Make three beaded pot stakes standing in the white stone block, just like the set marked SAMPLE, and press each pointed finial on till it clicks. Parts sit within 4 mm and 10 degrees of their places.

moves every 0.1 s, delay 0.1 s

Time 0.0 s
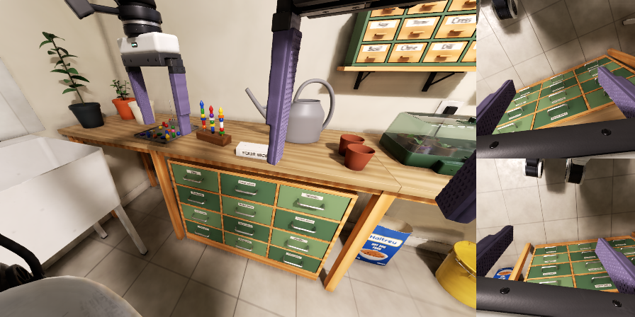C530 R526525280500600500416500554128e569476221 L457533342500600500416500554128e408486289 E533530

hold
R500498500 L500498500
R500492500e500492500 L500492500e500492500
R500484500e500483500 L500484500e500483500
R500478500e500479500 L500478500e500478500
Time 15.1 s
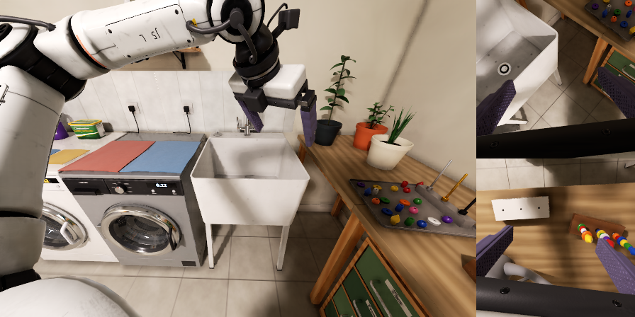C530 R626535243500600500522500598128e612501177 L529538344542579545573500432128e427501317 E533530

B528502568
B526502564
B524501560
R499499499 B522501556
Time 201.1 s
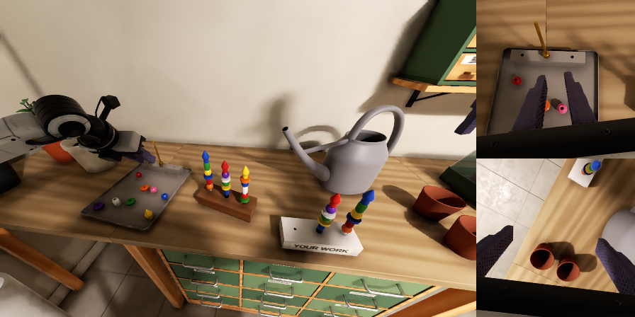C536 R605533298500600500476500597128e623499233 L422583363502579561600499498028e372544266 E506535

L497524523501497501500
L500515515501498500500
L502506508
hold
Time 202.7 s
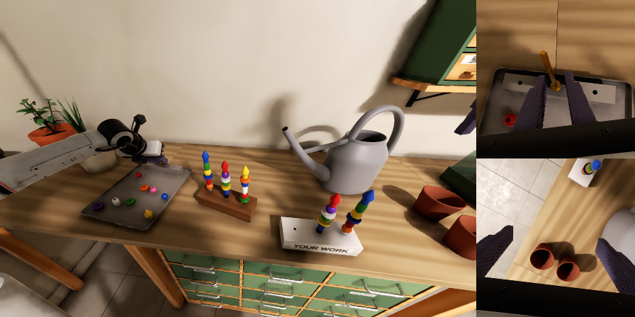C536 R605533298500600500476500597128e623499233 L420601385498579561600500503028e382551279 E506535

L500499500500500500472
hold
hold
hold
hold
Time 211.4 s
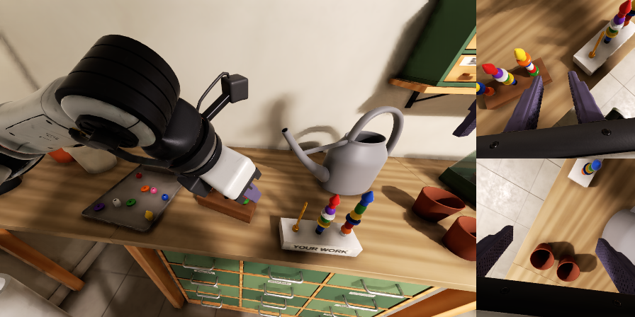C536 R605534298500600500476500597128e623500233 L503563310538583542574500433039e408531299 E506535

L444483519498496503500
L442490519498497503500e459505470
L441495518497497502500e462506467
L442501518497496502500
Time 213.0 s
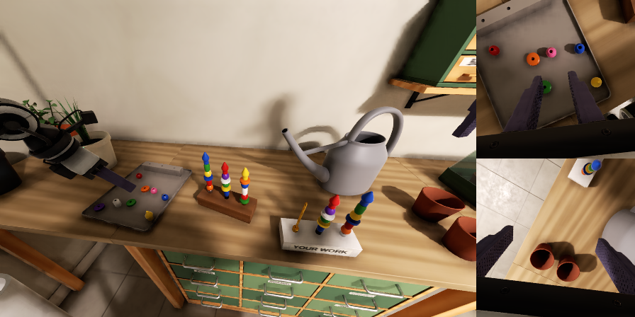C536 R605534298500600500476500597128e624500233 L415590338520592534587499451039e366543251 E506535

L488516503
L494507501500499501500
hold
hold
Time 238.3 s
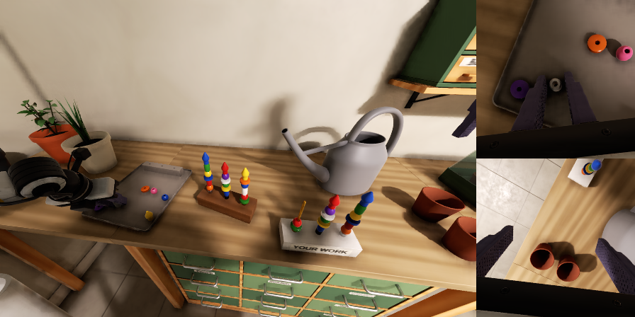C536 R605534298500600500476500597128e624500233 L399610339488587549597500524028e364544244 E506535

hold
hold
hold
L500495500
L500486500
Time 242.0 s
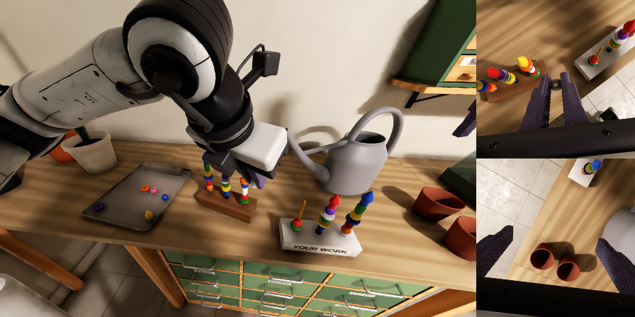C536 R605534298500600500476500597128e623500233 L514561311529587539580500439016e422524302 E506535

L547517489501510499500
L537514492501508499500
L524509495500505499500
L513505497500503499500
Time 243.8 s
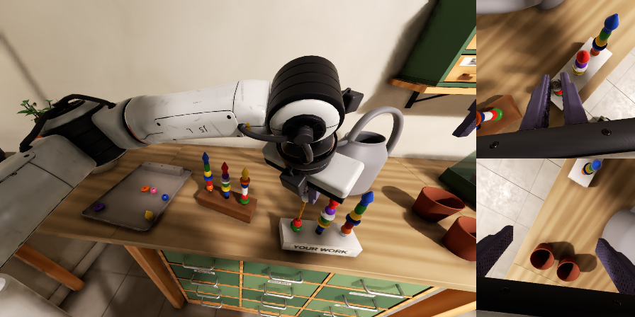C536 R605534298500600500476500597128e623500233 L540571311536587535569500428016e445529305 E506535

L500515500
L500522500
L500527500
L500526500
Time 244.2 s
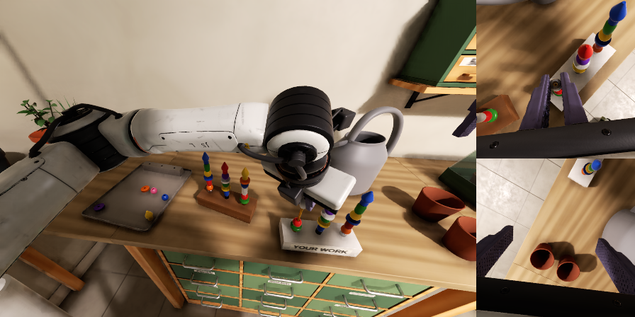C536 R605534298500600500476500597128e623500233 L540578311536587535569500428016e444533306 E506535

L500523500
L500517500
L500510500500500500514
hold
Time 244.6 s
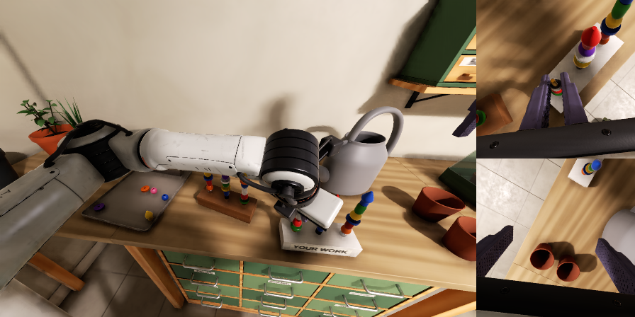C536 R605534298500600500476500597128e623500233 L540588311536586535569500428016e444538306 E506535

L500501500
hold
hold
hold
L495494495
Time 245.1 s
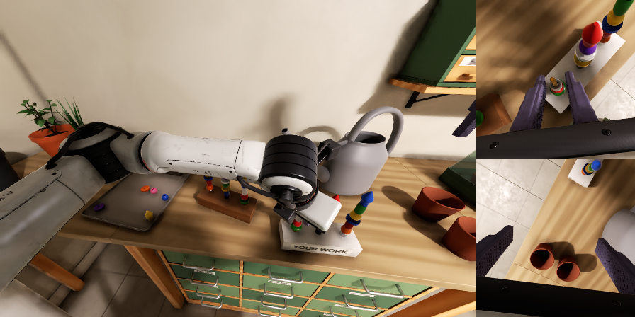C536 R605534298500600500476500597128e623500233 L540589311536587535569500428030e444539306 E506535

L489488490
L483481484
L478477479
L472479473500502500500
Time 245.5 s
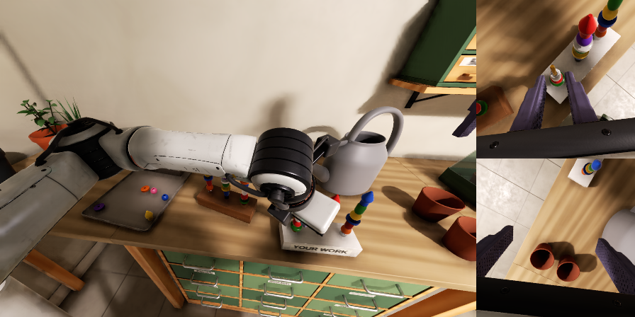C536 R605534298500600500476500597128e623500233 L536584307536586535569500428030e441536306 E506535

L465485469500503500500
L456494475500506500500
L449503486500509499500
L448509505500511499500
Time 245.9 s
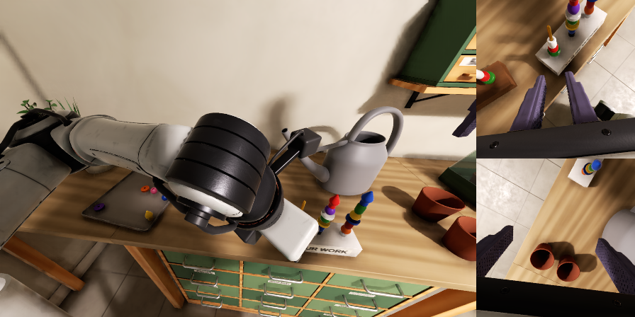C536 R605534298500600500476500597128e623500233 L521578296539586534565500424030e428533305 E506535

L450512523500513499500e418524467
L451513532500514499500
L451513533500514498500
L452513533500514498500
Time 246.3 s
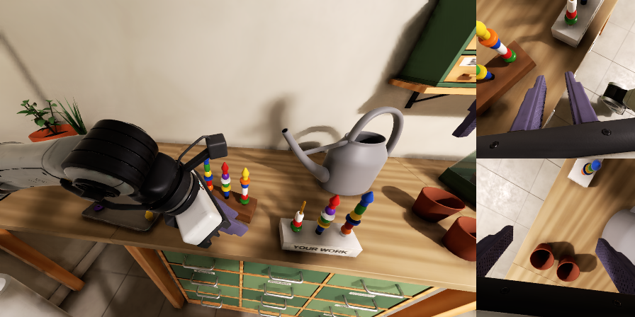C536 R605534298500600500476500597128e624500233 L498582303547584526550499413030e394543291 E506535

L452513533501514498500
L452512533501514499500
L451512533502513499500
L451513533502513498500
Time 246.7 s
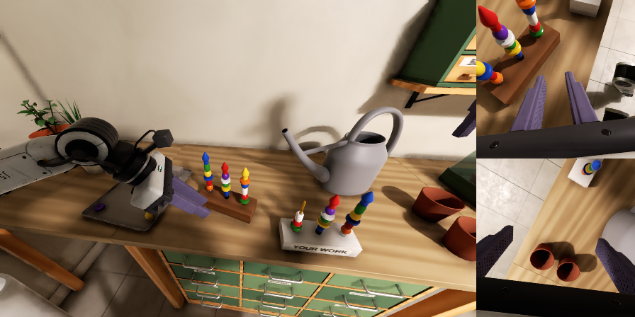C536 R605534298500600500476500597128e624500233 L477588317554583516531498405030e376548272 E506535

L451513533501514498500
L452512533501514499500
L453512532501514499500
L457511528501513499500e508503512
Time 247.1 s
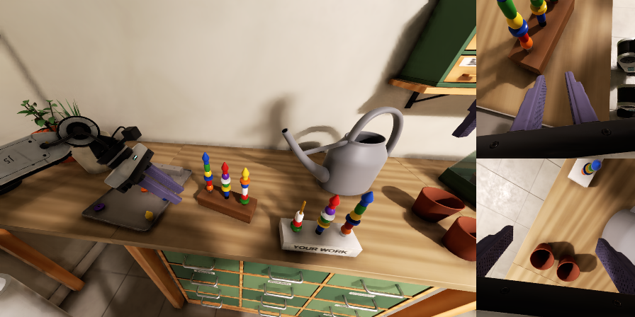C536 R605534298500600500476500597128e624500233 L455593332559580505511498401030e373550267 E506535

L463510524501510499500e509502513
L474507518501507500500e509501513
L484505511501505501500
L493502505501503501500
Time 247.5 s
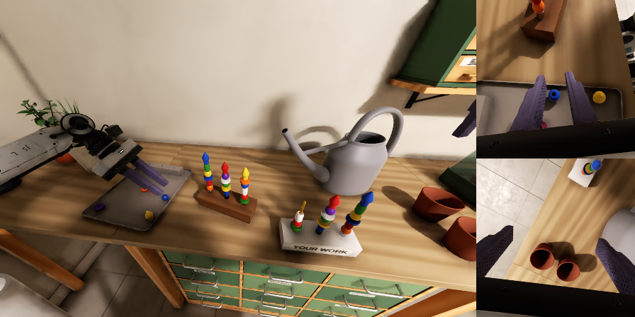C536 R605534298500600500476500597128e624500232 L439597342562578496495499400030e377552273 E506535

hold
hold
L503508501
L505517501
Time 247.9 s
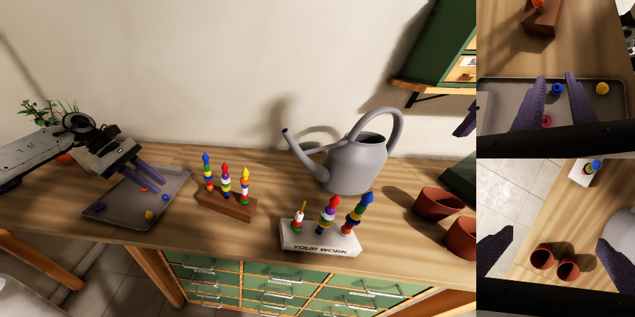C536 R605534298500600500476500597128e623500233 L437598344562579495492500400030e378552274 E506535

L504523501
L502524501
L501520500
L500513500
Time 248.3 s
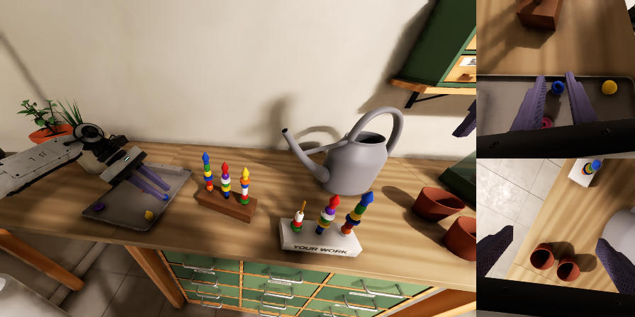C536 R605534298500600500476500597128e623500233 L438606344561579495492500400030e379555275 E506535

hold
L500501500
L500500500500500500470
hold
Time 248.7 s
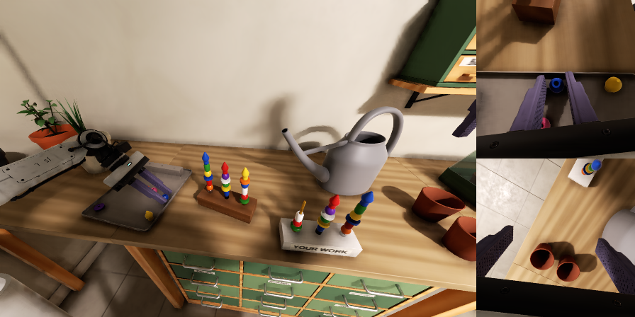C536 R605534298500600500476500597128e623500233 L438610344561579495492500400030e379556274 E506535

hold
hold
hold
hold
L500498500
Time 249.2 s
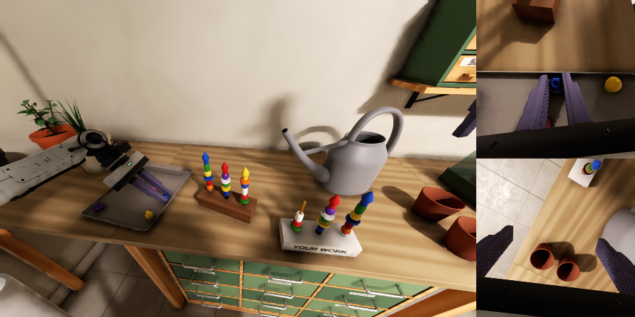C536 R605534298500600500476500597128e623500233 L438610344561579495492500400021e379556274 E506535

L500491500
L500481500
L498471500
L496466500
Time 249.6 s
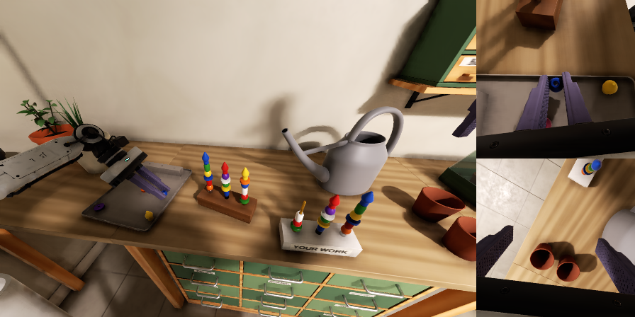C536 R605534298500600500476500597128e623500233 L438604344561579495492500400021e379555274 E506535

L495470500
L496479500
L498489500
hold
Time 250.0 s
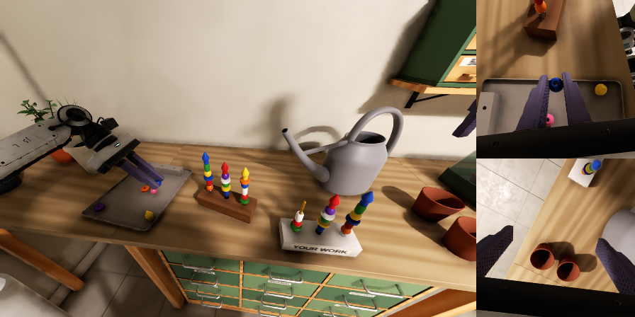C536 R605534298500600500476500597128e623500233 L436593344561579495492500400021e379551275 E506535

hold
hold
L506499494500498500500
L514496487500496500500
L523493477500493500500
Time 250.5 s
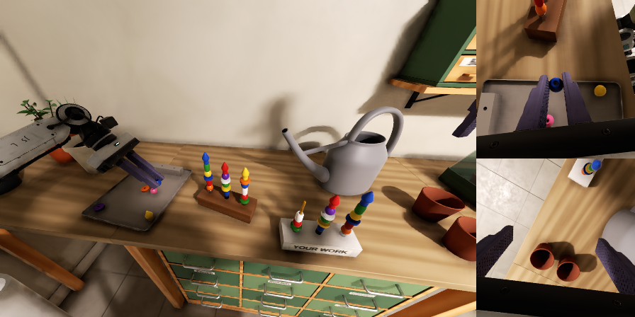C536 R605534298500600500476500597128e623500232 L438592343561579496494500400021e378551274 E506535

L532490470500491500500
L540488465500489499500
L545487463500487499500
L548486464500487499500
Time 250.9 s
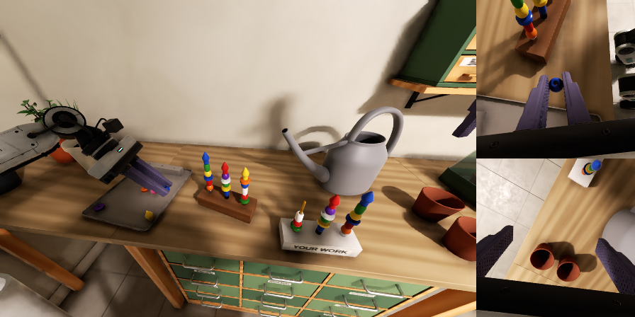C536 R605534298500600500476500597128e623500233 L451588331561579505507500400021e372549265 E506535

L551486467500487499500
L553486471499487499500e509494517
L554486474499487499500
L555486477500486499500
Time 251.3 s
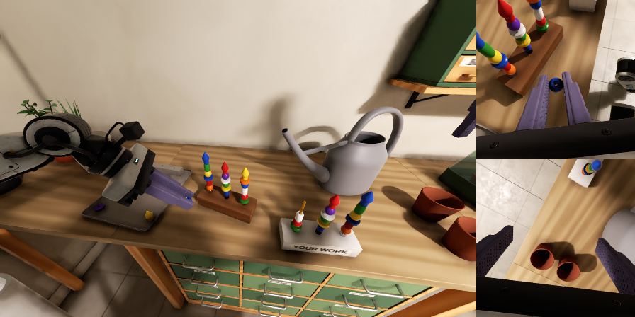C536 R605534298500600500476500597128e623500233 L473582316559579517528500404021e372547265 E506535

L557486481500486499500
L558486485500486499500
Re500501500 L559486488499486500500e566480555
L559486492500486500500e574476548
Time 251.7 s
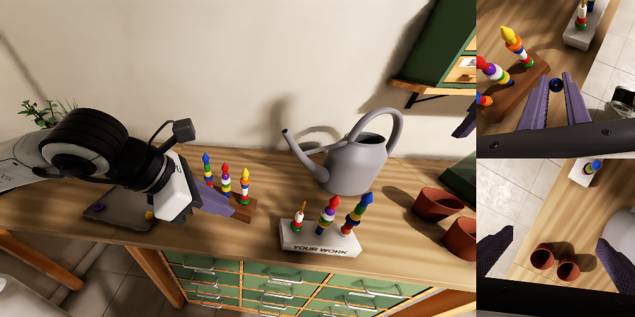C536 R605535298501600500476500597128e624500233 L498577308554579529547501412021e390544287 E506535

L559486494500487499500e576477536
L554488497500488499500e571479523
L546490499500490499500e561482512
L534492500500493499500e542487505
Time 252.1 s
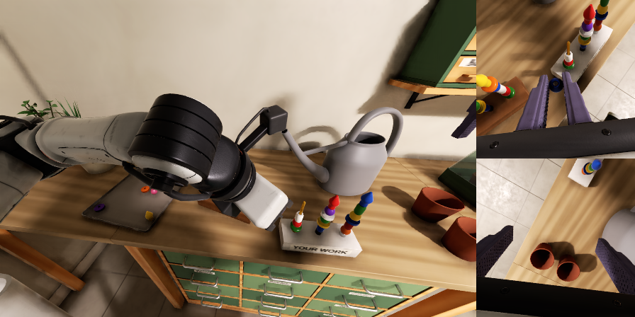C536 R606535298500600500476500597128e623500233 L523571305547579539564500423021e423533304 E506535

L521495500500496499500
L510498500
hold
L500500499500500500500
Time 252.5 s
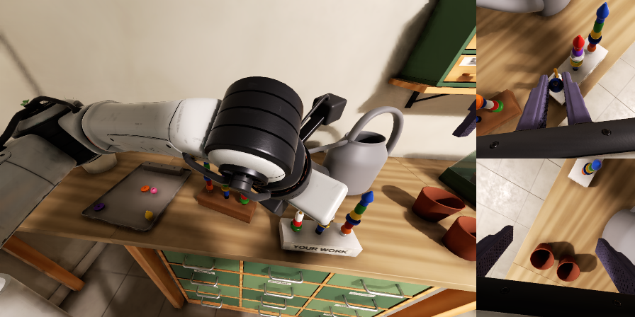C536 R605534298500600500476500597128e623500233 L534568305544579543569500428021e436529305 E506535

hold
L501500501
L506501507
L512502512
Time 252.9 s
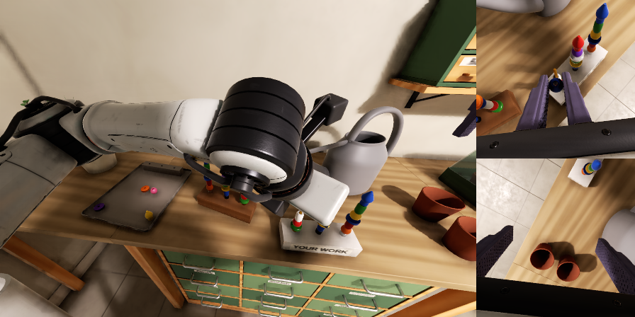C536 R605534298500600500476500597128e623500233 L534568305544579543569500428021e436529305 E506535

L514502513
L512502512
L507503507
L502504502
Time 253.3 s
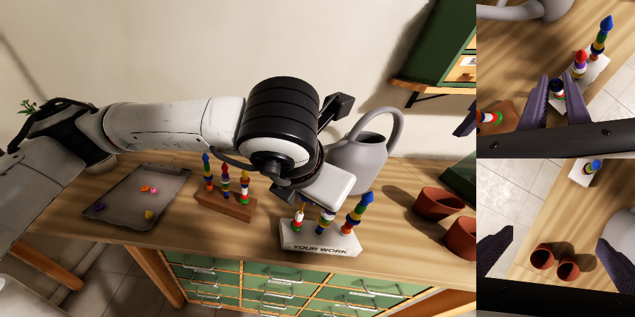C536 R605534298500600500476500597128e623500233 L540569311544579542569500428021e440529305 E506535

L500506500
L500508500
L500512500
L500515500
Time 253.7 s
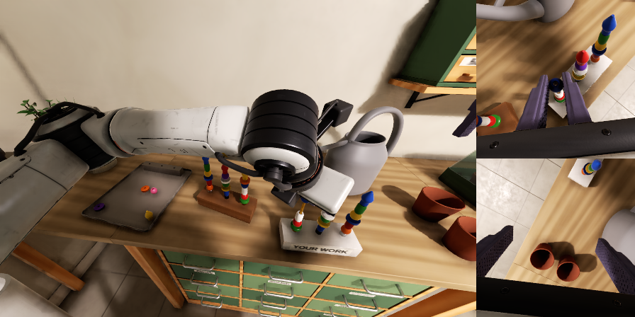C536 R605534298500600500476500597128e623500233 L540571311544579542569500428021e440531306 E506535

L500518500
L500519500
L500515500
L500510500500500500513
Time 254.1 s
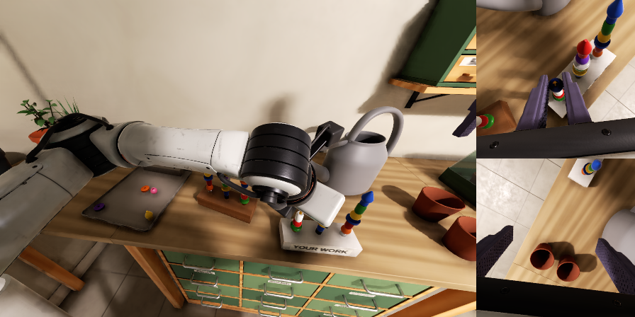C536 R605534298500600500476500597128e623500233 L540579311544579543569500428021e440535306 E506535

L500505500
hold
hold
hold
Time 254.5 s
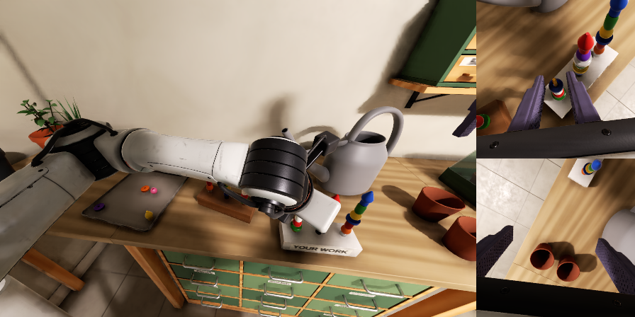C536 R605534298500600500476500597128e623500233 L540582311544579543569500428034e440537306 E506535

hold
hold
L495494496
L490488491
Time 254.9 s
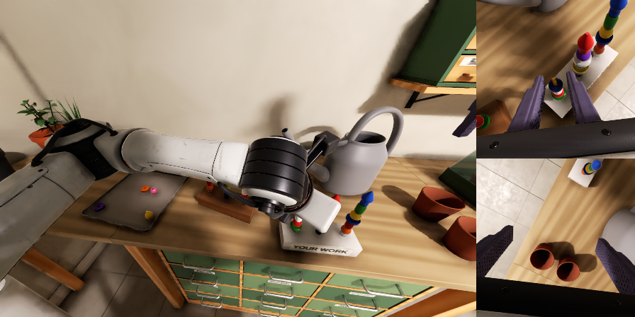C536 R605534298500600500476500597128e623500233 L540582311544579543569500428034e440537306 E506535

L484481485
L478476482500499500500
L469473490500496500500
L461472500500493500500
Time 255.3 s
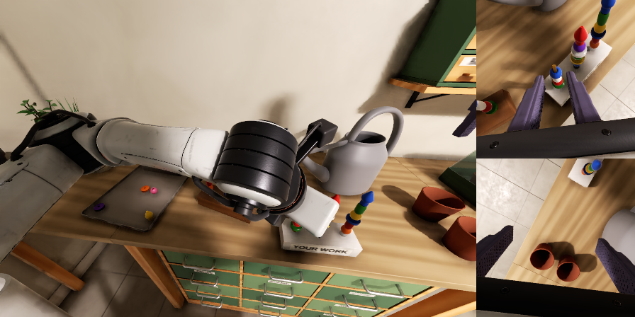C536 R605534298500600500476500597128e623500233 L533574305545578543569500428034e435532306 E506535

L454473512499489501500
L449475522499486501505e461486489
L446477527500484501500
L445480527500484501500
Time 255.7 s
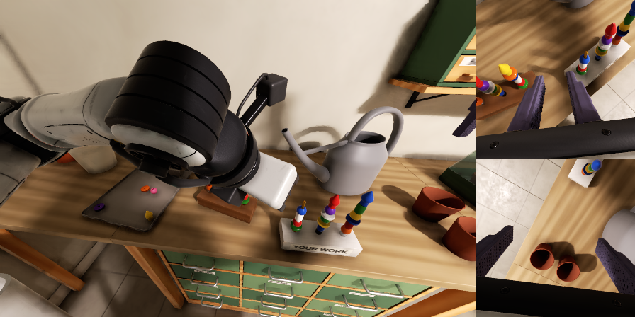C536 R605534298500600500476500597128e623500233 L514562310538579549580500439034e420527302 E506535

L444486527500485500500
L443490528500484500500
L442494528500484501500
L443498527500485501500
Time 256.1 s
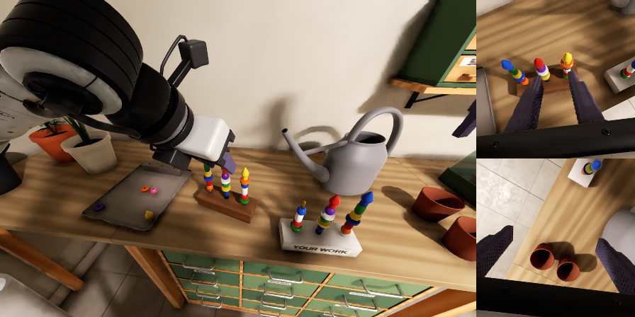C536 R606534298500600500476500597128e624500233 L489555321525579556592499460039e402527294 E506535

L443501527500484500500
L443504527500484500500e470509476
L443510526500484501500e473509476
L445516526500484501500e476511477
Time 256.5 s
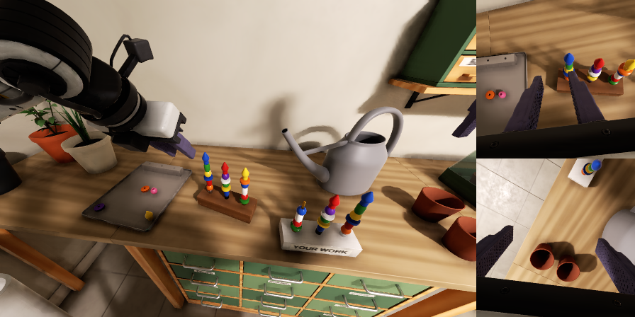C536 R605534298500600500476500597128e624500233 L464556333511579560598499482039e387531284 E506535

L447524524500483501500
L450530522500483501500
L454536520501484500500
L458542518501484500500
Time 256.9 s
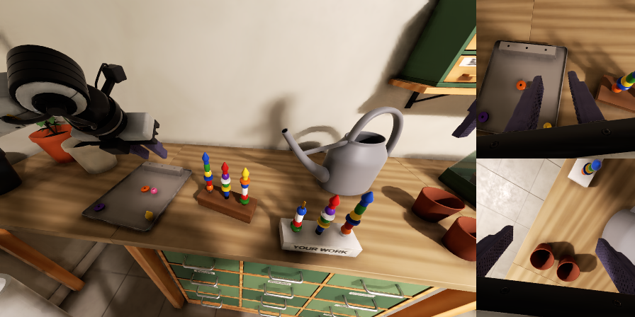C536 R605534298500600500476500597128e624500233 L440566344495579561600500507039e378537275 E506535

L461545517500484500500
L464546516500485500500
L469542514501487501500
L474536511501489501500
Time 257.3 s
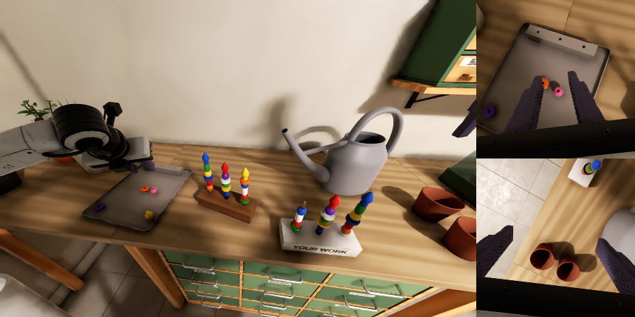C536 R605534298500600500476500597128e623500233 L422585352481579558595500531039e374544270 E506535

L481525507500492500500
L488516505500495500500
L495507502
hold
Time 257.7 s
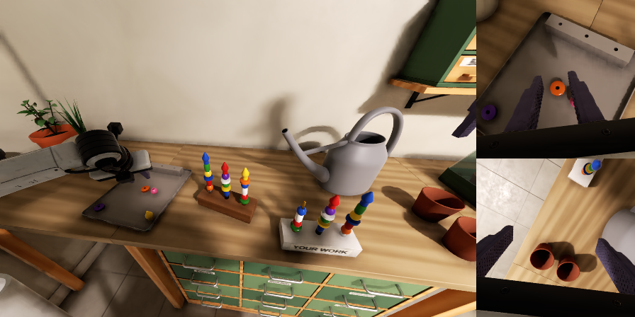C536 R605534298500600500476500597128e624500233 L413597356473579555590500543039e374547269 E506535

L500500500
hold
L500501501
L499508504
L498516506e501500502
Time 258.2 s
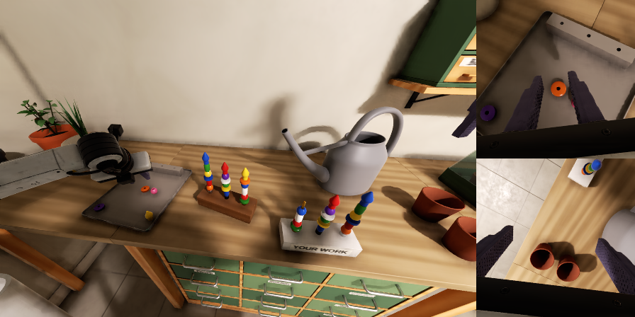C536 R605534298500600500476500597128e623500233 L413598356473579556590500543039e374547269 E506535

L498522505
L499524502
L500521500
L500513500
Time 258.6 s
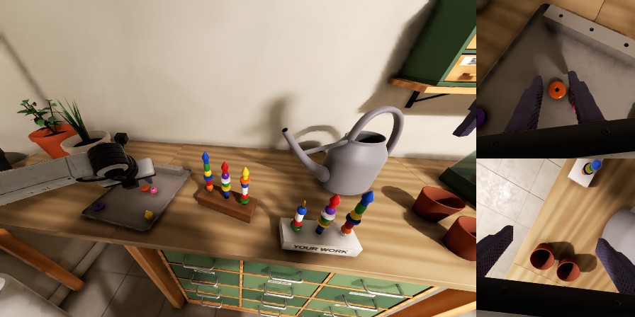C536 R605534298500600500476500597128e623500233 L412606358473579555590501543039e375549270 E506535

L500506500
hold
hold
L500500500500500500461
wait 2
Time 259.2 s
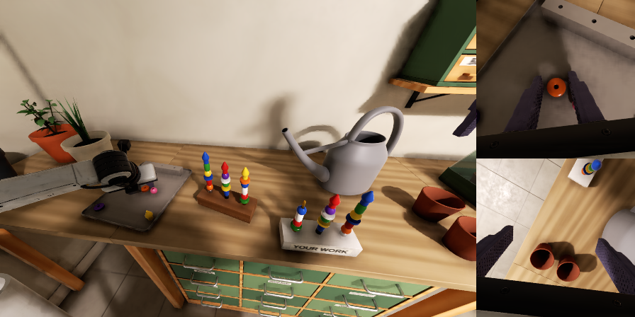C536 R605534298500600500476500597128e623500233 L412610358473579556590500543039e375550270 E506535

hold
hold
hold
L501499500
L501491500
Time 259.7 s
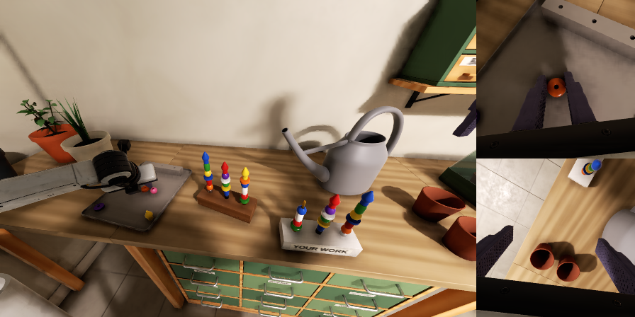C536 R605534298500600500476500597128e623500233 L412610358473579556590500543027e375550270 E506535

L500481499
L500471497
L502465496
L502470496
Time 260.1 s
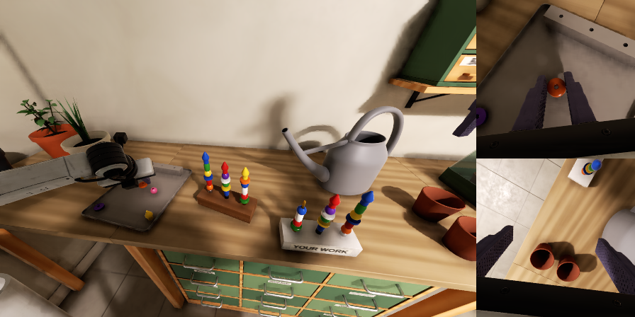C536 R605534298500600500476500597128e623500233 L412602357473579556590500543027e374548269 E506535

L501479497500499500500
L500490499
L500497500
hold
